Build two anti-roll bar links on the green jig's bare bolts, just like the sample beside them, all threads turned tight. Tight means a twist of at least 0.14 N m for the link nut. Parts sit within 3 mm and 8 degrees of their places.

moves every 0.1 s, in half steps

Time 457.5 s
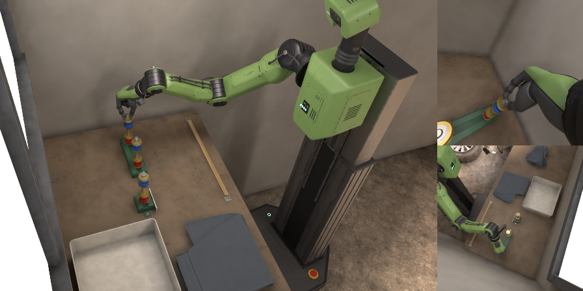C547 R450785545499600501411499546000t505538625i526556625m507545570r490542562e531769568

hold
Rt511507498i496492496
Ri495491496
R501502499t511509497i495491496
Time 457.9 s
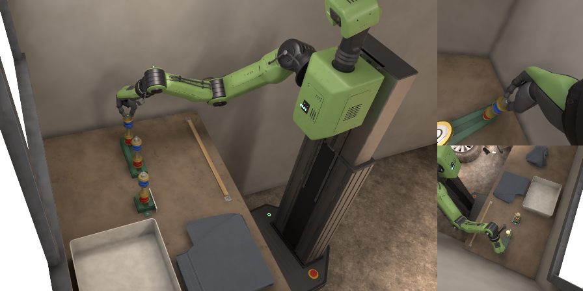C547 R450784545499600501411499546001t508535625i523557626m507545570r490542562e531769568

Ri495490496
Rt510511496
Rt510512496i497488496
hold
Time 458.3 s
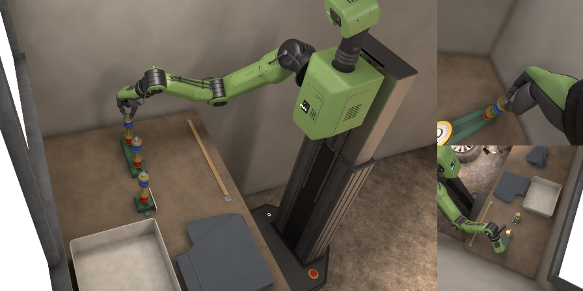C547 R451785545499600501411499546004t513533625i517559626m507545570r490542562e531769568

Rt505500500i498501500
Rt503497500i499503500
Rt502495500i499505500
Rt499496499i501503499
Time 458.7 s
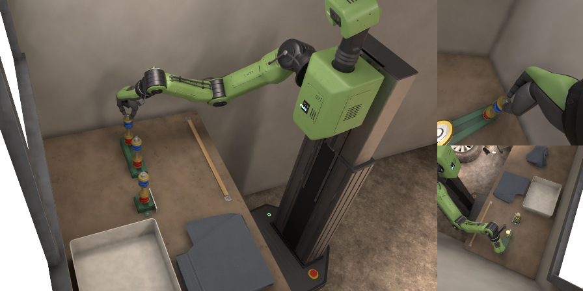C547 R451785545499600501411499546009t517530625i515563626m507545570r490542562e531769568

Rt494498500i506501500
Rt488503500i510498500
Rt487506500i512495500
Rt492508499i508493499
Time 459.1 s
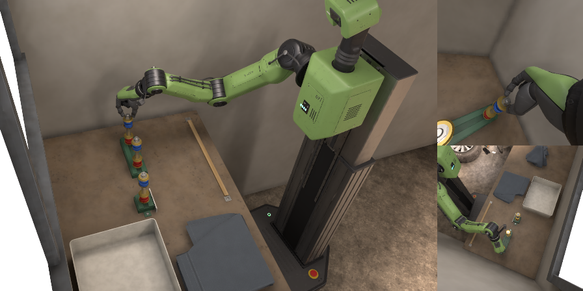C547 R451785545499600501411499546006t504532625i527561626m507545570r490542562e531769568

Rt500509499i501491498
R500500500t507512499i495488497
Rt510512498i494488496
Rt511507499i495491497
